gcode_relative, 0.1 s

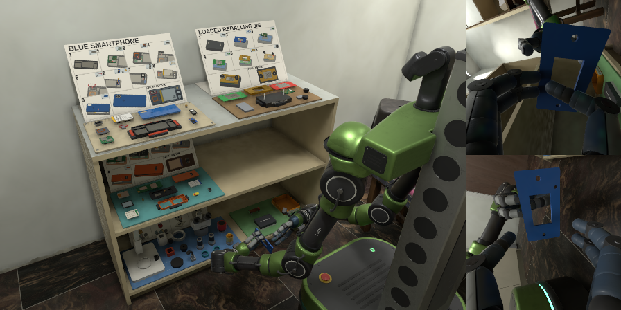R 435 148 243, 0 94 -35, 34 -33 -88, 81, tips 0 -49 146, 12 49 147, -12 49 147. L 457 204 261, 4 -97 23, 34 -20 -92, 6, tips 0 12 128, 12 -12 131, -12 -12 131. Base. Camera -451 922 1365, 73 -45 -52, -53 -85 0

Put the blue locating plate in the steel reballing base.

T1 G91 G1 X0.0 Y0.0 Z0.0 A0.0 B0.0 C0.0 S81.4
T2 G91 G1 X0.4 Y0.3 Z0.2 A0.0 B0.0 C0.0 S0.0
